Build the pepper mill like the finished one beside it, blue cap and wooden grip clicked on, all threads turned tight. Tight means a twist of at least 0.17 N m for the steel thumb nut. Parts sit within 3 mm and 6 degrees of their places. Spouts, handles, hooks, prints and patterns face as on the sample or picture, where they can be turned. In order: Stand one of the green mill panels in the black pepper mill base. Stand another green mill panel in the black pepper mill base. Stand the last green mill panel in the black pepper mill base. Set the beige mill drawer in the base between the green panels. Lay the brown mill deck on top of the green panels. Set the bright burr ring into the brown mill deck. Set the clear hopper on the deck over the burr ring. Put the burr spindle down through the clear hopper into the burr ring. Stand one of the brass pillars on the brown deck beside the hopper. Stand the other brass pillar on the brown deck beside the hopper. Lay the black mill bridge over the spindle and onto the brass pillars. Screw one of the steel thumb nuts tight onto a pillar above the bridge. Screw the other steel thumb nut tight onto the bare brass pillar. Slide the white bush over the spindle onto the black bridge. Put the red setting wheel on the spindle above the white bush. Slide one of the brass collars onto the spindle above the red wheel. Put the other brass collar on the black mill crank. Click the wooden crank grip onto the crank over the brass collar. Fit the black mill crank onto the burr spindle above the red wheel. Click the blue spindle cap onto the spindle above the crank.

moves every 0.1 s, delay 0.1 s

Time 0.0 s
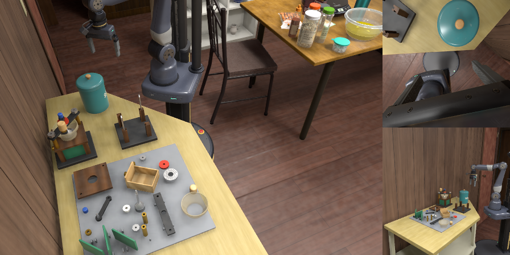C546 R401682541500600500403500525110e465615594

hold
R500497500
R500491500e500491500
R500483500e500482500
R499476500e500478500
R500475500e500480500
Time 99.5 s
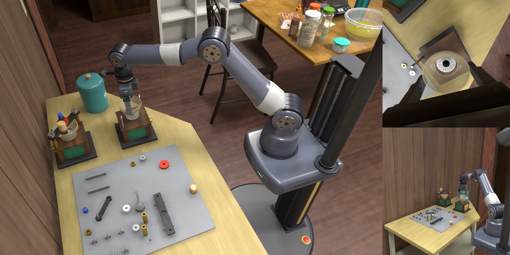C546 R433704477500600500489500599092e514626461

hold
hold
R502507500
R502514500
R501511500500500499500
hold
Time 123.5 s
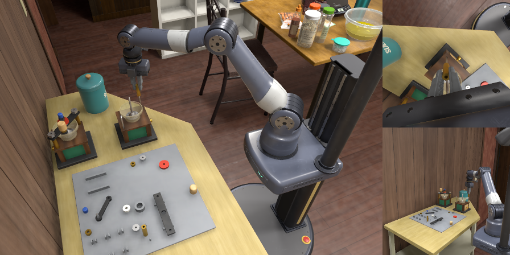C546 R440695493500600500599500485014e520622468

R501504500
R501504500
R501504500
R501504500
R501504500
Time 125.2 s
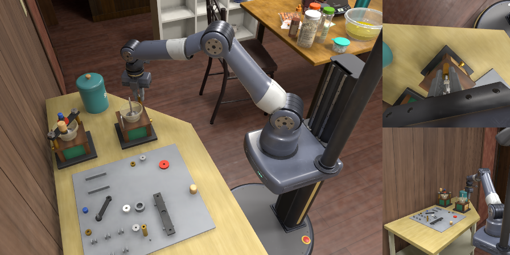C546 R440710493500600500599500485014e517625469

hold
R501500500
hold
hold
R501500500500500499511
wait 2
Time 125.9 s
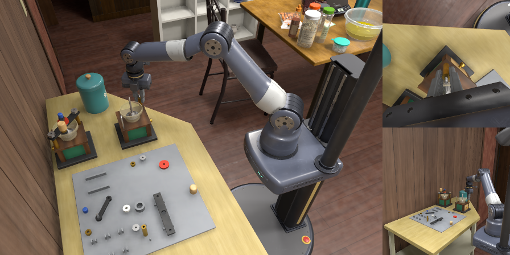C546 R440711493501600500599499485024e516626469

hold
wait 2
R501488500
R501476500500500501505
R502464499
R502457495
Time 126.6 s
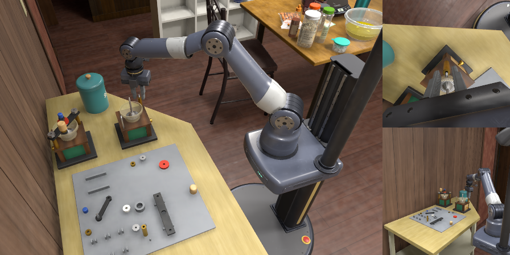C546 R440702492500600500599500485030e519623468

R503454483500497500500
R505460468500493500500
R507479453500490500500
R508499444499489499500
R508510441499488499500
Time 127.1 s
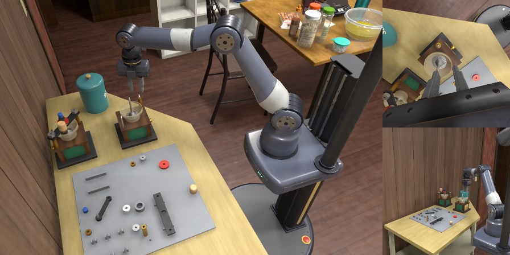C546 R443688474500600499600500498030e524616459

R508513441500488500500
R508513441500488501500
R508513441500488500500
R508513441499488500500
R508513441499488500500
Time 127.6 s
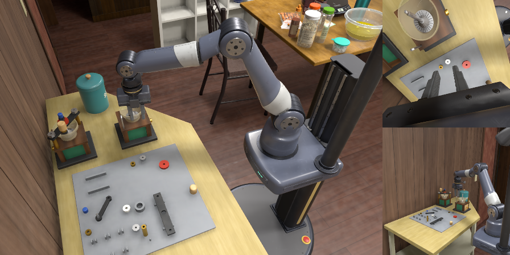C546 R447695442500600500598500521030e527613446

R508513442500489500500
R508514441500489500500
R508514441499488500500
R508513442499488500500
R508513442499488500500
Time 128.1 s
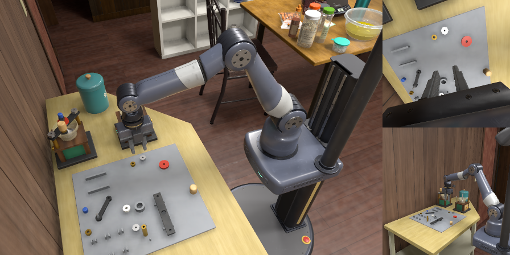C546 R451704407501600500590500544030e526615432

R508513442499488501500
R508513443500488501500
R508513443500488500500
R508514443499489500500
R508514444499489500500
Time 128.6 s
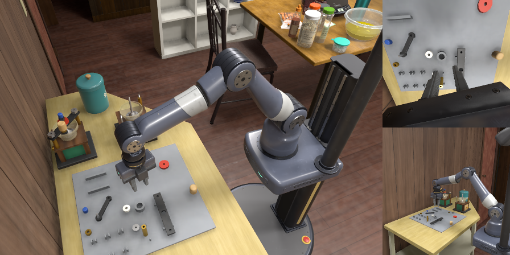C546 R455711378500600500579500561030e524622417

R508517449500489500500
R507522457500491500500
R504522474499495500500
R502520487499497500500
R501511497
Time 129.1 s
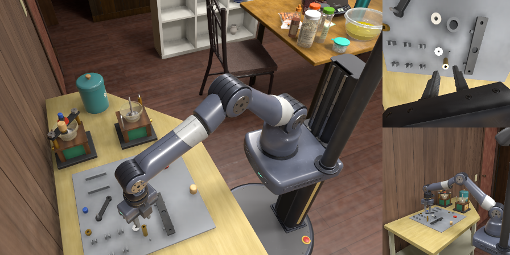C546 R457722359500600500570500571030e521632405

hold
hold
hold
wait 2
R500499502
hold
